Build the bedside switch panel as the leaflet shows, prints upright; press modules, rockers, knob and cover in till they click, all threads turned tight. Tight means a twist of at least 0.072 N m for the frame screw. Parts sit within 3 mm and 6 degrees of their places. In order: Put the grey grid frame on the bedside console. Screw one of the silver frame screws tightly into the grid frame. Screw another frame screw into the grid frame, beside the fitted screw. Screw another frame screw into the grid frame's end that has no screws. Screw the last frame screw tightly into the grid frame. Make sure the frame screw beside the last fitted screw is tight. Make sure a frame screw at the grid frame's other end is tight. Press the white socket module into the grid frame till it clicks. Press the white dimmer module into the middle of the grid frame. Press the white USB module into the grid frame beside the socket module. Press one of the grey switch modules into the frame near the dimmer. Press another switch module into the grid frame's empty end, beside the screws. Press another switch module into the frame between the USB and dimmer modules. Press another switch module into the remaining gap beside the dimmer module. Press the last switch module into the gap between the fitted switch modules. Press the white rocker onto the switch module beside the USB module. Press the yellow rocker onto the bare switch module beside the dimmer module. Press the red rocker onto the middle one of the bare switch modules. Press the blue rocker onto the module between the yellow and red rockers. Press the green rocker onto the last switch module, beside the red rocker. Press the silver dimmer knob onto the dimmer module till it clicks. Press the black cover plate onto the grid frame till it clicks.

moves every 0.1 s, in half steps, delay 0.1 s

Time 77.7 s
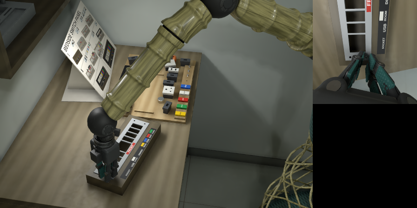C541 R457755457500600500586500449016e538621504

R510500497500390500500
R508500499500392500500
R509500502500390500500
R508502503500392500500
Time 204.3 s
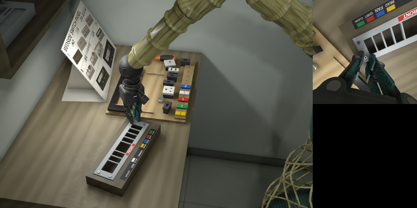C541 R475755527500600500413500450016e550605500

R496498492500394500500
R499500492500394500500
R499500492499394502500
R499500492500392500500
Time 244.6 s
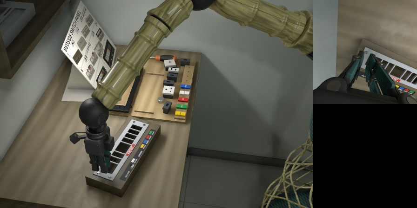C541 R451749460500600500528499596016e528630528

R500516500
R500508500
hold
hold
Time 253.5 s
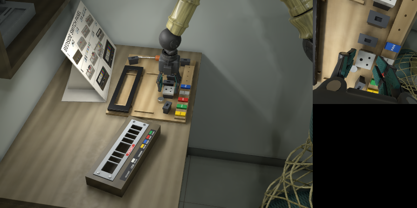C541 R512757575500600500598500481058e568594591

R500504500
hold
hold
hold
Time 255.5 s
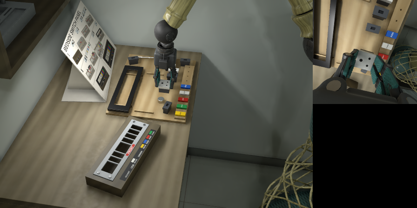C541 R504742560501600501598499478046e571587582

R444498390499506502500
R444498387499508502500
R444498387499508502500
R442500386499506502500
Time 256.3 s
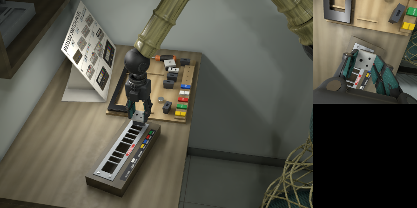C541 R479742511501600501595499467046e551596547

R442500386499506502500
R443498389499506502500
R443498389499508502500
R446500394499506502500
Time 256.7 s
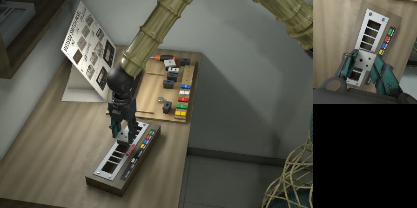C541 R468742489501600500593499463046e546601534

R454500410499506502500
R462498429
R473498451498504503500
R484498472
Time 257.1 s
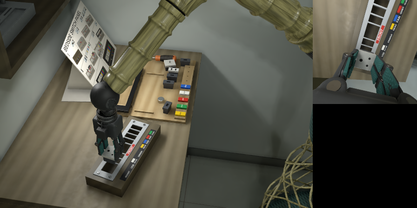C541 R458742471501600500591500460046e541610520

R494504488
R500516497
R500522500
R500516500
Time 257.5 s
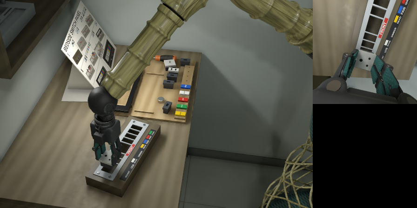C541 R457745468500600499591500459046e539613517

R500506500
hold
hold
R500510500503500500500
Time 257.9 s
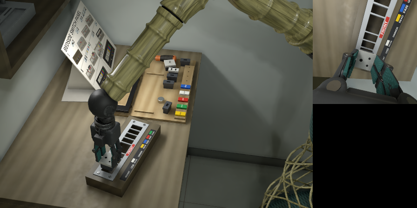C541 R457746468500600499591500459046e539614517

R500518500
R498516499
R498508499
R500504500
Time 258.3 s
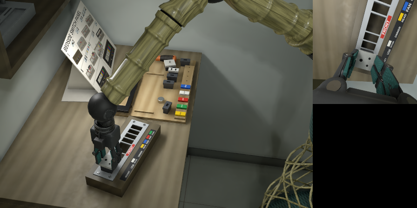C541 R456749468500600501591500459046e538616515

R501504498
R501506498
R500508500
hold
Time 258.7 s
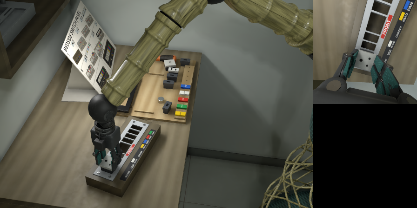C541 R456751468500600501591500459046e537617515

hold
hold
R500504500
R500510500
R500514500
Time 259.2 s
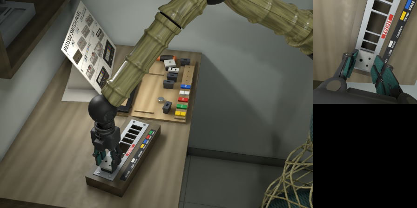C541 R456752468500600500591500459046e537617515

R500516500
R500518500
R500518500
R500516500
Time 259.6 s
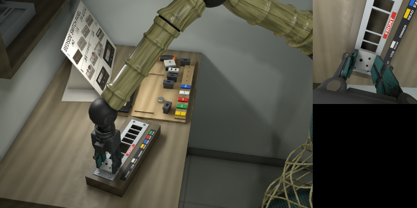C541 R456755468500600501591500459046e536619514

R500522500
R500526500
R500526500
R500518500
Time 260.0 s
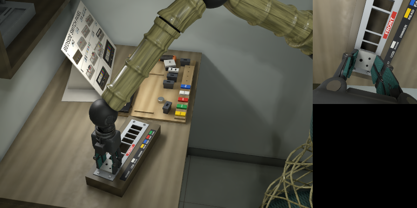C541 R456755468500600501591501459046e536620514

R500510500
R500504500
R500498500
hold
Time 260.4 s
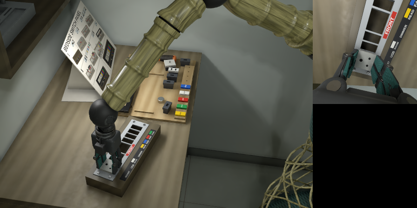C541 R456755468500600501591501459046e536619514

R500496500
hold
hold
R498496499500500500514
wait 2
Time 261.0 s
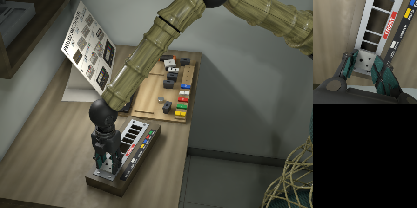C541 R456755468500600501591501459059e536619514

R503502500
R503492500
R502472501
R504462508500504500500
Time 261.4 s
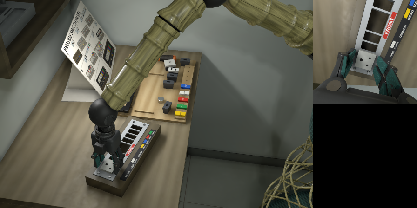C541 R456753468500600501591501459061e537617514

R510472523500512500500
R515486545500522500500
R525498568500532500500
R532498589500540500500
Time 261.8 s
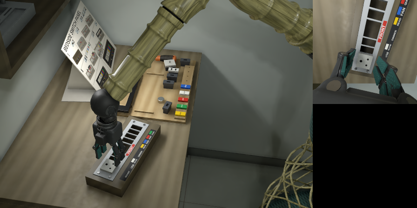C541 R459748475500600501585501448061e541610518

R539498602498548499500
R541498609498550499500
R542500612501552498500
R541500613501554498500
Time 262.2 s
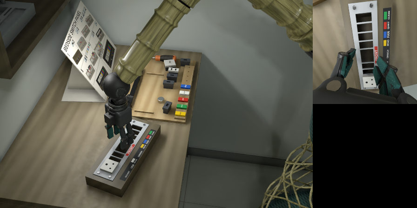C541 R468748498500600500561500421061e546601527

R540500611501552498500
R542500612501552498500
R542500612501552498500
R542500612501552498500
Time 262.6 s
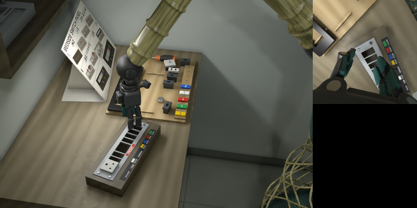C541 R477748523500600500524500403061e551595536

R540498611501552498500
R540500611501552498500
R542500612503552500500
R541500613502552501500
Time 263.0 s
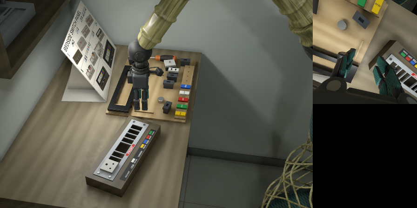C541 R485748544501600499489500401061e554592542

R540498611500552500500
R543500613501552498500
R539500612501552498500
R540500611501552498500
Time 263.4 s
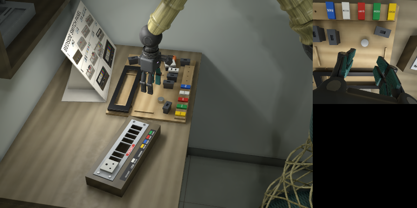C541 R494748570500600499451500413061e558589552

R540498611503552500500
R542498612503552500500
R540500611500552500500
R540500611500550500500
